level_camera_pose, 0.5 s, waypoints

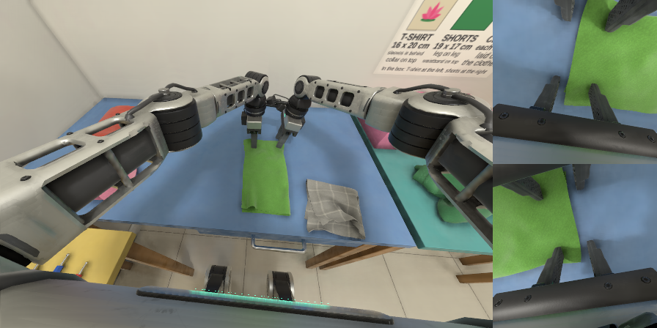R 125 437 456, -24 97 -2, 8 4 100, 40. L 31 438 460, 2 100 -4, -8 -4 -100, 48. Base. Head 5 52. Camera 1232, 0 79 62, 100 0 0
R531609364476597498508504600040 L508610365502600496492496400048 B500500500 E500500

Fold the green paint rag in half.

R531610361476597498508504600020 L508610362503600495492496400020
